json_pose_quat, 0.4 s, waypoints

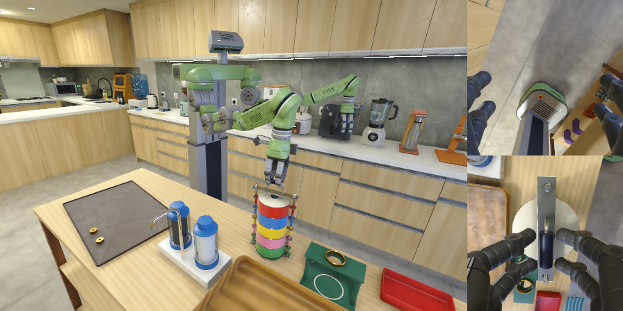R 655 -337 302, -4 -1 -100, -31 95 1, 20, tips 19 -17 147, 18 19 146, -18 18 146, -18 -17 146. L 598 427 335, 0 0 -100, 60 -80 0, 115, tips 19 66 147, 18 -65 147, -18 -65 147, -18 65 147. Base. Camera 1003 -897 642, -65 67 -37, 71 70 1
{"right": {"position": [0.655, -0.337, 0.302], "rotation": [0.019, 0.158, -0.987, 0.000], "gripper": 0.020, "thumb": [0.019, -0.017, 0.147], "index": [0.018, 0.019, 0.146], "middle": [-0.018, 0.018, 0.146], "ring": [-0.018, -0.017, 0.146]}, "left": {"position": [0.598, 0.427, 0.335], "rotation": [0.001, 0.950, 0.314, 0.000], "gripper": 0.115, "thumb": [0.019, 0.066, 0.147], "index": [0.018, -0.065, 0.147], "middle": [-0.018, -0.065, 0.147], "ring": [-0.018, 0.065, 0.147]}, "base": [0.000, 0.000, 0.000]}

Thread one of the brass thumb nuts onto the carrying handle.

{"right": {"position": [0.632, -0.366, 0.337], "rotation": [0.018, 0.158, -0.987, 0.000], "gripper": 0.029, "thumb": [0.019, -0.023, 0.147], "index": [0.018, 0.023, 0.146], "middle": [-0.018, 0.022, 0.146], "ring": [-0.018, -0.023, 0.146]}, "left": {"position": [0.599, 0.427, 0.335], "rotation": [0.001, 0.948, 0.318, 0.000]}}
